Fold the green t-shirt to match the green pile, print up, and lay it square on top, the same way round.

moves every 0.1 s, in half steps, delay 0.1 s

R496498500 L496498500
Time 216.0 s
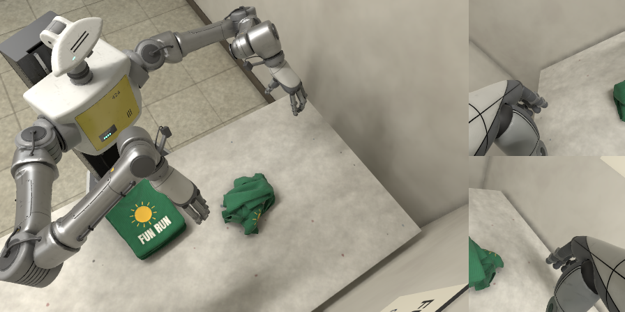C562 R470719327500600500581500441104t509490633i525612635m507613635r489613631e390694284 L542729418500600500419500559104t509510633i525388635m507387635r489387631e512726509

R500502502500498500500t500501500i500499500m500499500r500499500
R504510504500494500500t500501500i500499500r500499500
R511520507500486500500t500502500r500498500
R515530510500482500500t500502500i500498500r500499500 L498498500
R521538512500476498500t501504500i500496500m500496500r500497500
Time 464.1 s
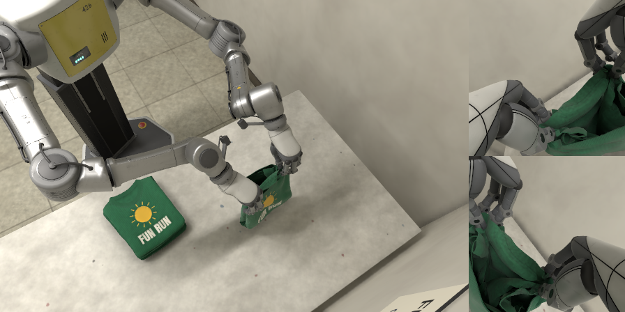C562 R513736332512599493585486449000t519550632i528562636m508564637r489554632e397685331 L539734360508599489443514581000t519449631i525436636m507438637r489446632e495709469

Rt504532481 Lt504470482
Rt504532481 Lt504470482
Rt504532481 Lt504470482
R498498502t504532481 Lt504470482
Rt504532481 Lt504470482 B499499500
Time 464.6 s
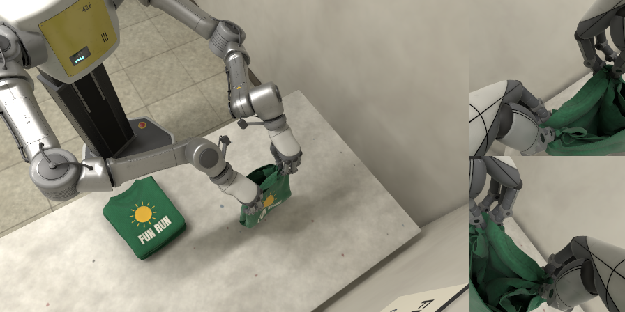C562 R513736332512599493585486449000t519550632i528562636m508564637r489554632e397685331 L539734360508599488444514581000t519449631i525436636m507438637r489446632e495709469

Rt504532481 Lt504470482 B496492498
Rt504532481 Lt504470482 B491481495
Rt504532481 Lt504470482 B485468492
Rt504532481 Lt504470482 B480458489
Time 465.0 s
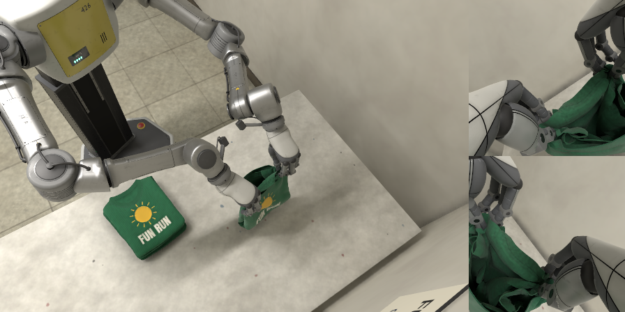C562 R511736330512599492584486448000t519550632i528562636m508564637r489554632e393685329 L537734358507599488444514582000t519449631i525436636m507438637r489446632e491709466

Rt504532481 Lt504470482 B476450486
Rt504532481 Lt504470482 B473444484
Rt504532481 Lt504470482 B471441484
Rt504532481 Lt504470482 B471441484
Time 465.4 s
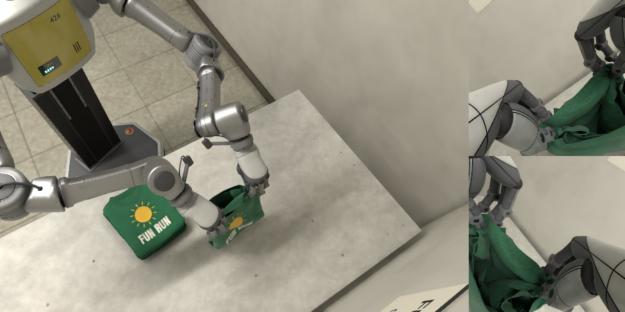C562 R484736313512599492582486445000t519550632i528562636m508564637r489554632e368685317 L511734340508599488447514584000t519449631i525436636m507438637r489446632e472709451

Rt504532481 Lt504470482 B472444485
Rt504532481 Lt504470482 B475450486
Rt504532481 Lt504470482 B479457488
Rt504532481 Lt504470482 B485467491
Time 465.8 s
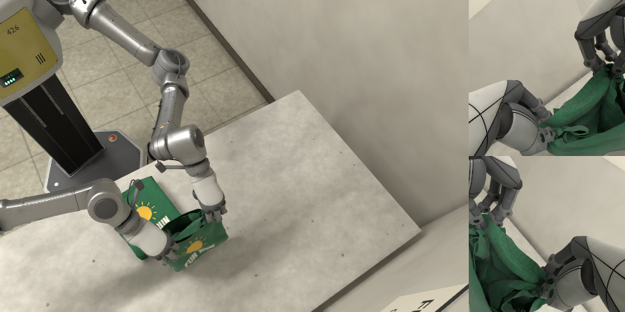C562 R454736296512599492580486442000t519550632i528562636m508564637r489554632e338685305 L482734321507599488451514586000t519449631i525436636m507438637r489446632e448709434

Rt504532481 Lt504470482 B490478494
Rt504532481 Lt504470482
Rt504532481 Lt504470482
Rt504532481 Lt504470482
